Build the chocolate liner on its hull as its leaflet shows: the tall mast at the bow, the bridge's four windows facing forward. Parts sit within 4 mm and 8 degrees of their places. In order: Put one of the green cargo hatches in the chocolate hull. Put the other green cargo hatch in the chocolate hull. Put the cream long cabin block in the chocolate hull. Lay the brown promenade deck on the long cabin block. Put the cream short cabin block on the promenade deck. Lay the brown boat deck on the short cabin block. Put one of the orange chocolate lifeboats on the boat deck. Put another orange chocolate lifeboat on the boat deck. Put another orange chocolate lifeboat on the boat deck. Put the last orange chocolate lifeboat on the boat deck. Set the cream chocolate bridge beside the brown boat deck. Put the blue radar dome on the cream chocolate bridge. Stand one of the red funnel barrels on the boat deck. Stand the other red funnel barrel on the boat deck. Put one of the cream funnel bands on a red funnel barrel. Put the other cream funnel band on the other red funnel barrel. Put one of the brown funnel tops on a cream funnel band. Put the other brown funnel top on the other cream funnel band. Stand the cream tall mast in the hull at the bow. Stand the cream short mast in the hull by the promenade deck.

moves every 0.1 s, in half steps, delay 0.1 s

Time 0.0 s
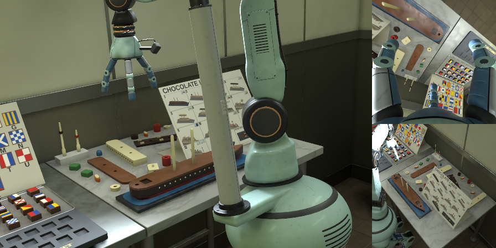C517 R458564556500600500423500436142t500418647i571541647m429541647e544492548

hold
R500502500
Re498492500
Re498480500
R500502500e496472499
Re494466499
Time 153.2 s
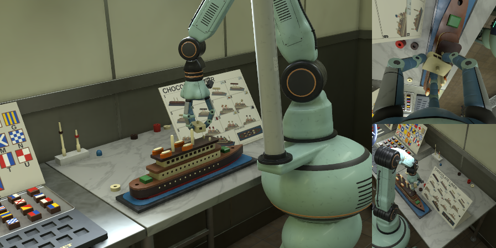C517 R505607598501600500545500411038t500474646i523514648m476513648e558477579

R520510486500474500500
R512510495498484500500
R504506499
hold
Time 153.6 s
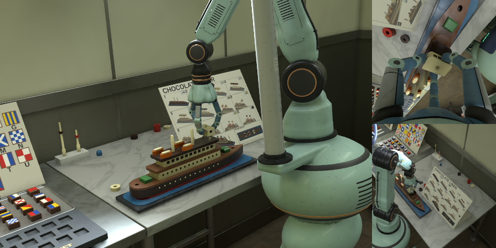C517 R510609595500600500563500423038t500474646i523514648m476513648e560476578

hold
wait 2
R501502502502502500500
R501504502
R501506502500504500500
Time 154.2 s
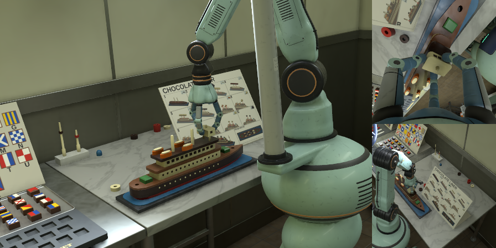C517 R510609595500600501563500422038t500474646i523514648m476513648e560476579

R501508502
R502508500
R500508500
R500508500
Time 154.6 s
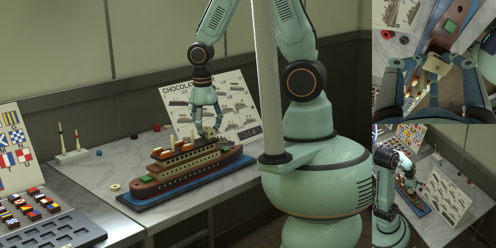C517 R510611596500600500562500421038t500474646i523514648m476513648e558477579

R500508500
R500508500
R500510500
R500510500
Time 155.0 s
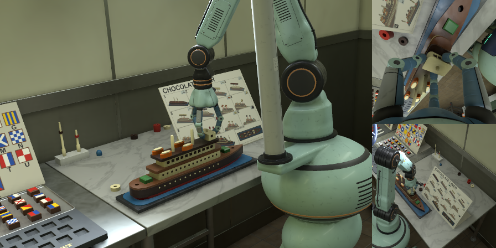C517 R510613595500600500562500421038t500474646i523514648m476513648e557477580

R500508500
hold
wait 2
Rt500500501i495499499m505499499
Rt500499500i499500500m501500500
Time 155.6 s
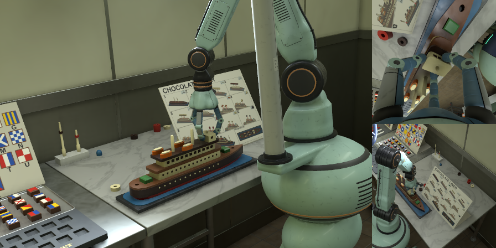C517 R510614595500600500562500421039t500473647i524514648m476514648e555478580

Rt500498500i502501500m498501500
Rt500496500i504502500m496502500
Rt500490500i510506499m490506499
Rm490506499
Ri506504499m494504499
Rm499501499
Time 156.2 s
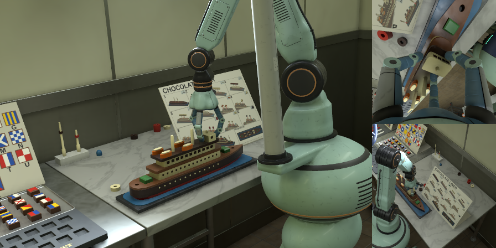C517 R510614595500600500562500421056t500465647i531518647m468518647e555478580

hold
Ri499500500
R500494500
R500480500
R498462501
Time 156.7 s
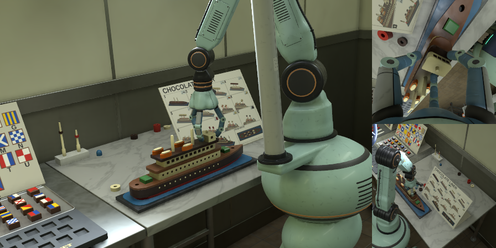C517 R510614595500600500562500421060t500463646i533519647m467519646e556478580

R493444503
R471436510
R440438521
R411446528
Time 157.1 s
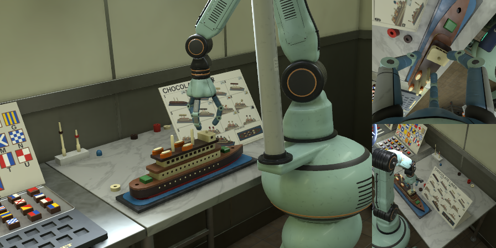C517 R508602596500600501562501421059t500463646i533519647m467519646e563475577

R395460529
R386474529
R386482531
R388488537
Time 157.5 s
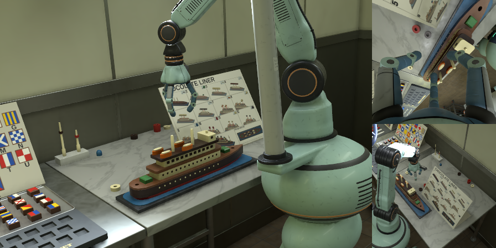C517 R483592603501600500562500421059t500463646i533519647m467519646e548481582

R390492546
R399498561
R411504573
R422512586
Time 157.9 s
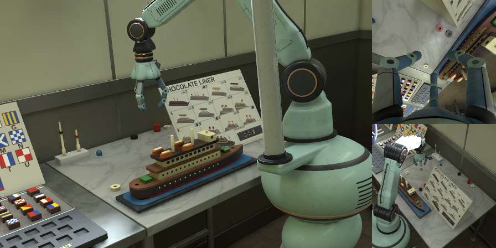C517 R462591613501600500562499421059t500463646i533519647m467519646e535489587

R436518596501500502500
R453528594
R470542583
R494548558
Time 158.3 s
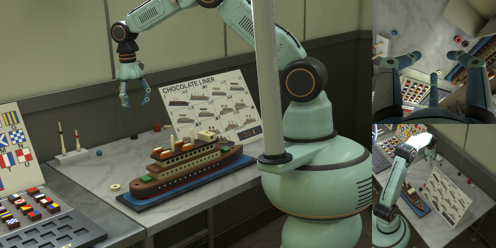C517 R448595633501600500562499421059t500463646i533519647m467519646e522503597

R516550528
R525542506
R524526495
R515514495
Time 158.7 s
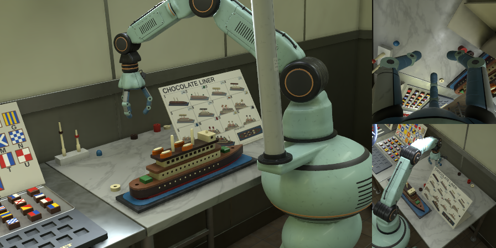C517 R449605640500600500562500421059t500463646i533519647m467519646e520508602

hold
hold
hold
B500501500
B500505500
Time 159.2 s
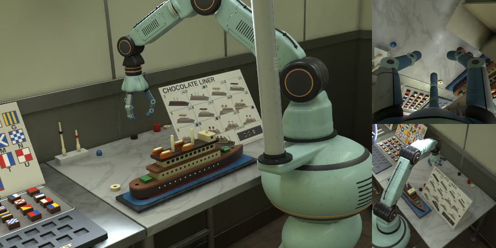C517 R451607640500600501562500421059t500463646i533519647m467519646e521507602

B500513500
R499500498 B500521500
B500526500
B501527500
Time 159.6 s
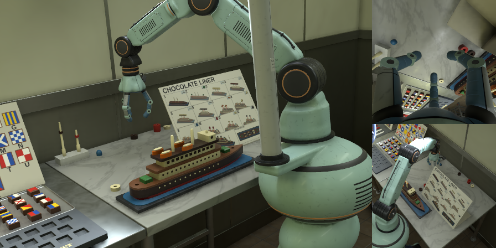C517 R448607637500600500562500421059t500463646i533519647m467519646e517507598

B501523500
B500515500
B500506500
hold
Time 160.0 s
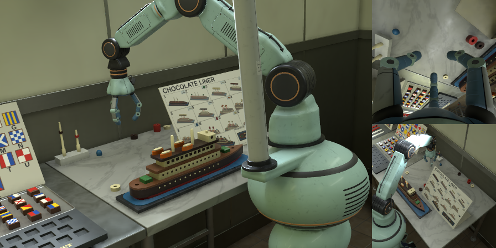C517 R439607630500600501562500421059t500463646i533519647m467519646e509507592

hold
hold
hold
hold
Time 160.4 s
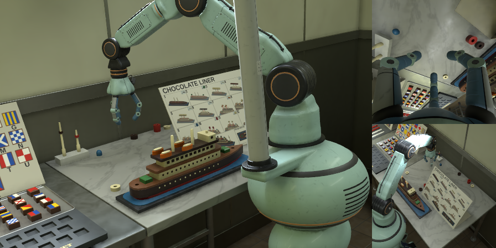C517 R439607631500600501562500421059t500463646i533519647m467519646e509507592

hold
hold
R490500506t500511500i490494500m510494500
R480502516500502500500
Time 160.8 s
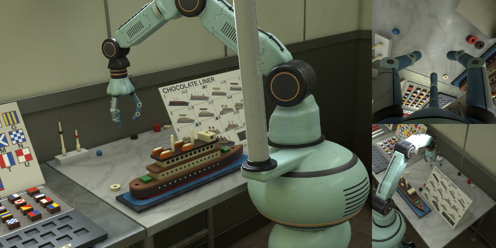C517 R439607631500600501562500421056t500464646i531519647m468518647e508508593

R463506528501506502500t500502500i498499500m502499500
R443512540503508505500t500504499i493496498m507497498
R428522551504512509500t500502500i498498500m503499500
R423534556507514514500t500507499i493495498m507496498
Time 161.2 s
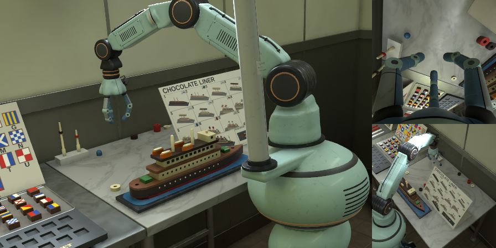C517 R427609639497600502557504418039t500472646i523514646m476514646e501520597

R425550556508516516500t500509497i489493496m510494496
R432562552508516516500t500499500i500500501m499500500
R445570541507514516500t500498501m497501502
R458576529505514514500m495503503
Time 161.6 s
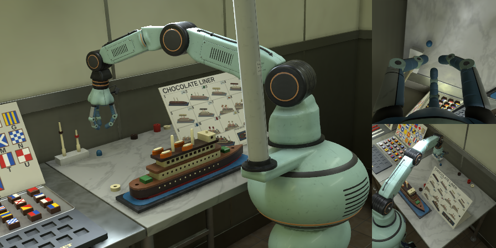C517 R414620649488599508547512413028t500477645i518510645m481511644e495536601

R475568519504510511500i503502501
R488558509503506507500
R495538503503504505500
R498524501501502502500
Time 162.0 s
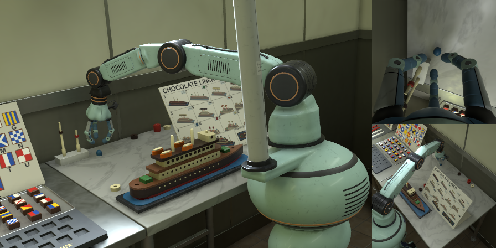C517 R409634653483598510541517410035t500474646i522513647m478513646e492550603

R500512500
R500506500
hold
hold
hold
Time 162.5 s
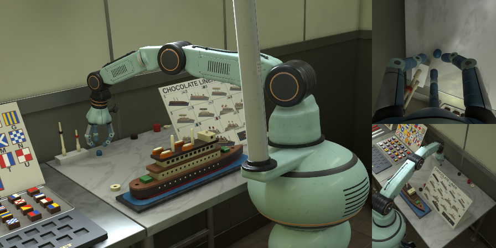C517 R409636653482598511540517410035t500474646i522513647m478513646e492551603

R502506500
R501516502500500502500
R501526502
R502534500
R500532500
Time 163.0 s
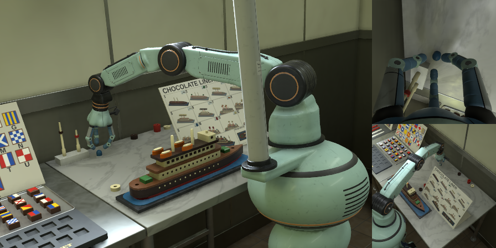C517 R409640653482598511540517410035t500474646i522513647m478513646e492554604

R498526500
R498518500
R500510500
hold
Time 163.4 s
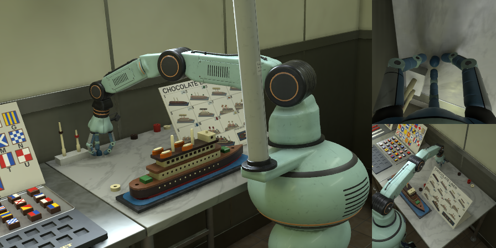C517 R409645653482598511540517410035t500474646i522513647m478513646e491557604

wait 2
Rt500504500i496498500m504498500
hold
Rt500504500m504498500
Rt500504500i496498500m504497500
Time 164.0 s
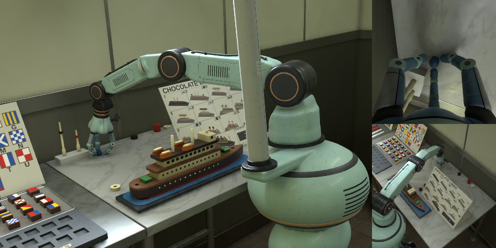C517 R409645653482598511540517410028t500478646i519511646m481511647e491557604

Rt500504500i497498500m504497500
R500502500t500504500i497498500m504497500
Rt500504500i497498500m504498500
Rt500504500i497498501m505498500
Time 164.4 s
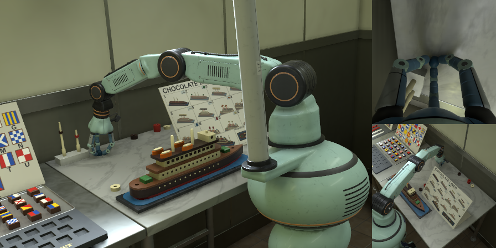C517 R409646653482598511540517410020t500481646i516509646m484509647e491557604

Rt500501499i499499499m503499498
Rt500505497i493496496m508495495
Rt500509495i488493493m513493492
Rt500510495i487493493m513492493
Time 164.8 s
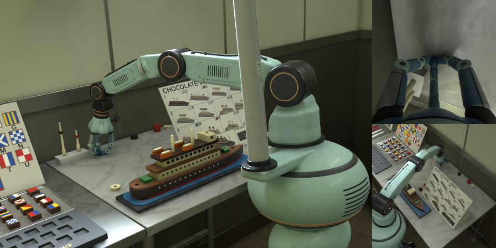C517 R409646653482598511540517410017t500483646i514508646m486508646e491557604

R500498500
R500494498
R500484498500502500500
R502472499500504500500
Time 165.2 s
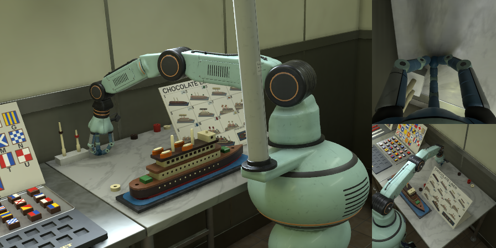C517 R409645653482598511540517410016t500483646i514508646m486507646e492556604

R505452497498508500500
R514430493496518499500
R528414484494528501500
R545408474494534499500
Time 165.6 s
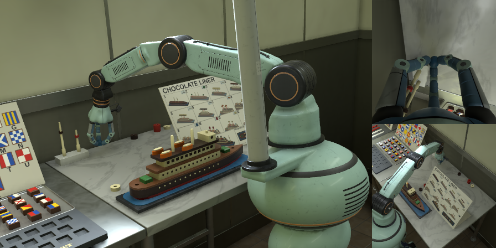C517 R412630651482598511527515405016t500483646i514508646m486507646e494540602

R560412465493540496500
R569424459493546496500
R578436457493550496500
R583446454493550494500
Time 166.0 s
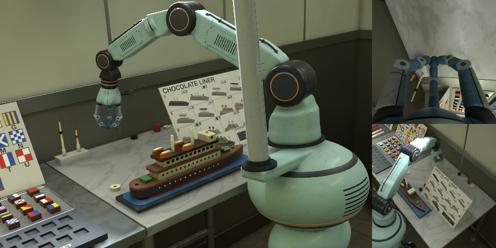C517 R427613643487599511494511401016t500483646i514508646m486507646e504515596

R583456452494552492500
R583462452494554492500
R583468452496554493500
R584474450496554491500
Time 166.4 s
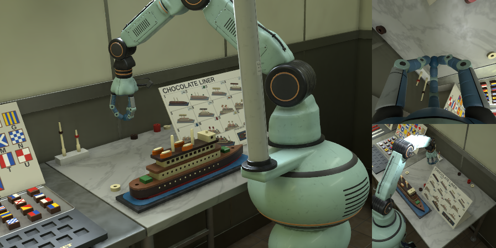C517 R445604632495599511456508411016t500483646i514508646m486507646e516499589

R586478448498556491500
R588480449500556492500
R588484451500554492500
R586488448502554492500
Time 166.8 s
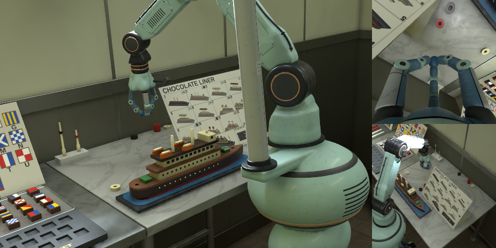C517 R465600621505599511424511436016t500483646i514508646m486507646e527488582

R588490449504554493500
R590494447503552495500
R591498447503550495500
R593500446503548495500
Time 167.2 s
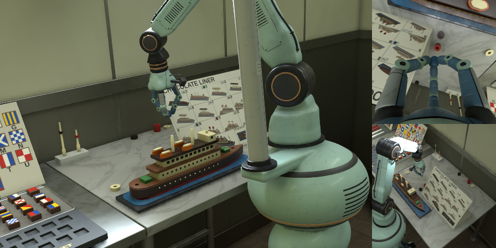C517 R485598609512599511405515471016t500483646i514508646m486507646e539480575

R593504446505544495500
R593510446505542495500
R583516452505534497500
R569520461502524499500
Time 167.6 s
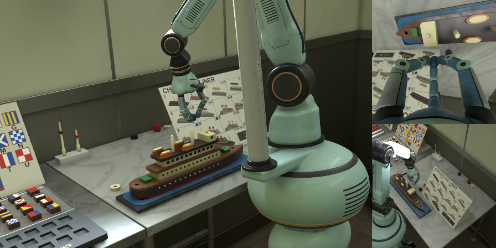C517 R505600598517598511401517501016t500483646i514508646m486507646e551476569

R548522472502518499500
R526520486
R512514495500504500500
hold
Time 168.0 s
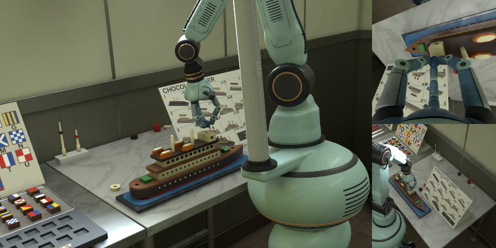C517 R512604594518598511402517510016t500483646i514508646m486507646e553475568

hold
R500500500
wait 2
R498502500500500498500
R496502499
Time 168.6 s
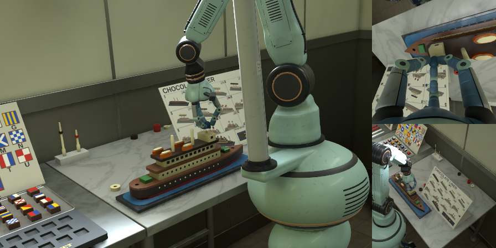C517 R512604594518598511402517510016t500483646i514508646m486507646e553475568

R494504499
R496506499t500509496i488492493
R498508500
R500508500
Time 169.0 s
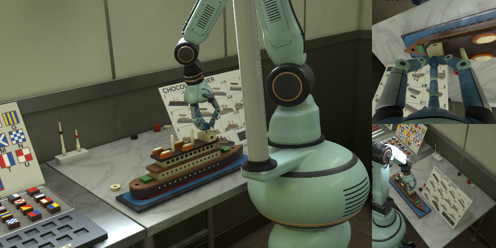C517 R511605593519598511402518510016t500483646i514508645m486507646e551476568

R500506500
R500506500t500507497i490494495m510495495
R500510500t500506498i492495496m508496496
R500512500
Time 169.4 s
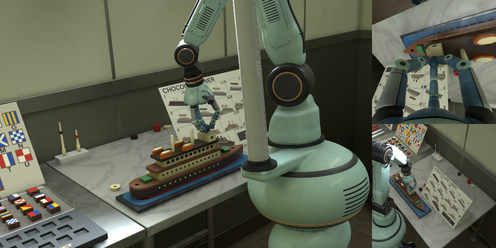C517 R511607593519598511402518510016t500483646i514508645m486507646e549476569

R500510500
R500506500
hold
hold
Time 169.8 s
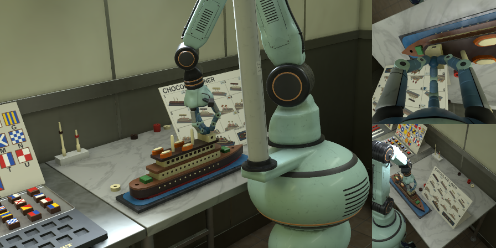C517 R511609593519598511402518510017t500483646i514507646m486507646e548477570

Rt500508497i491495495m509495496
hold
hold
R500496500t500509496i489493494m511493494
R500490500t500510495i488493493m512493493
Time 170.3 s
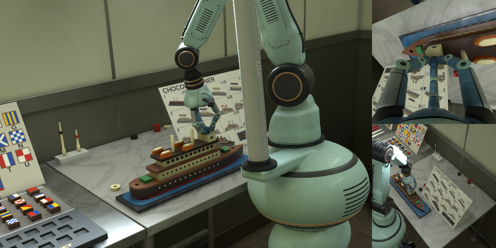C517 R511608593519598511402518510016t500483646i514508645m486507646e548476570

R500484500t500508496i490494495m510494495
R500480498t500506497i492495496m508496496
R500484498
R500490500
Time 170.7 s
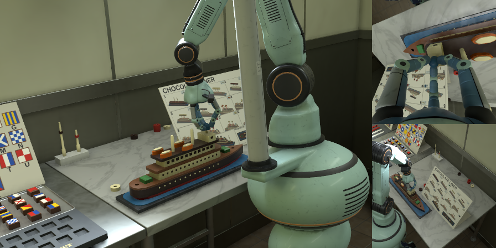C517 R511605593519598511402517510016t500483646i514508645m486507646e551476568

hold
hold
hold
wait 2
R502500500496500507500
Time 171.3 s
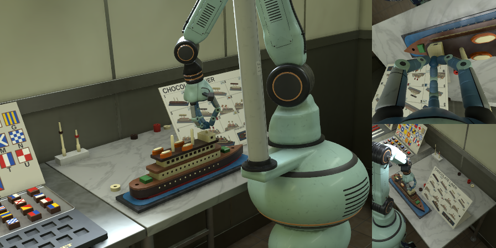C517 R511604593519598511402518510016t500483646i514508645m486507646e552475568

R502500500494500515500
R504502501495500521500
R504504501494500525500
R504504501495500521500
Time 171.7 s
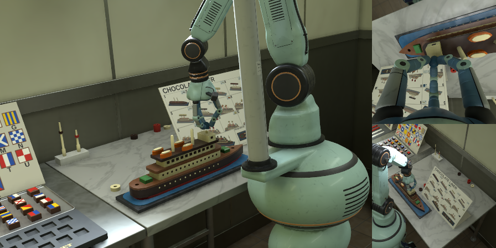C517 R511605593506600507401506509016t500483646i514508645m486507646e556474567

R501504502497500514500
R500506502
R500506500
R500508500
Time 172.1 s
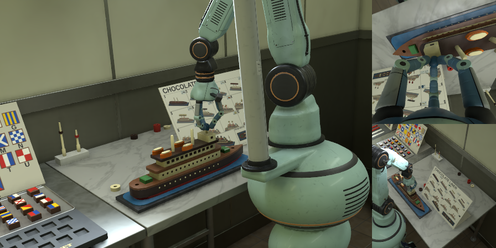C517 R511606594498600505400497509016t500483646i514508645m486507646e560474566

R500508500
R500510500
R500512500
R500510500m507495496
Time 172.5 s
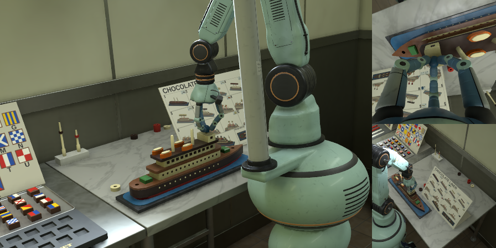C517 R511608594498600505400497509016t500483646i514507645m486507646e558474567

R500506500
Rt500508497i491494495m508494496
Rt500508496i489493494m510494495
Rt500509496i488493493m512493494
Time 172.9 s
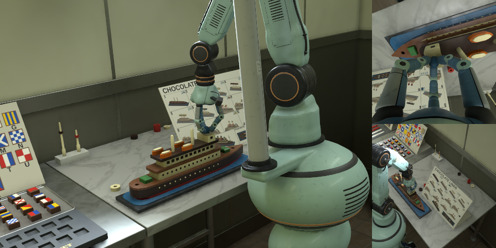C517 R511609594498600505400497509016t500483646i514508645m486507646e557474567

hold
hold
Ri488492493
Rt500505498i493495496m507496497
Rt500501500i499499500m501499500
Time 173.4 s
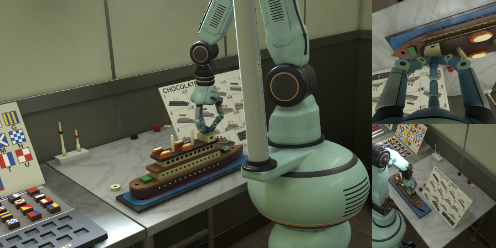C517 R511609594498600505400497509016t500484645i514508645m486507646e557474567

Rt500498500i501501500m499501500
Rt500496500i503502500m497502500
Rt500492500i507504500m492505500
Rt500486501i512507500m487508500
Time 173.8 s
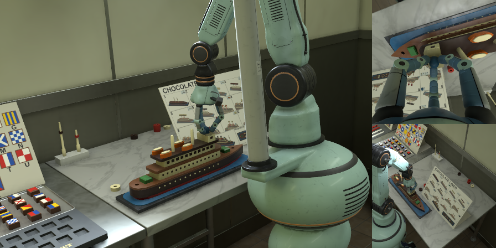C517 R511609594498600505400498509020t500481646i516509646m484508646e557474567

Rt500490501i510506501m490506500
hold
hold
hold
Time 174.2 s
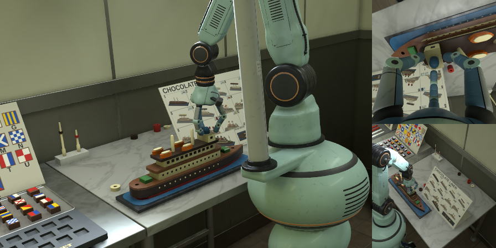C517 R511609594498600505400497509046t500470647i527516647m473515646e557474567

hold
R500498500
R500492498
R500482498
R496472501
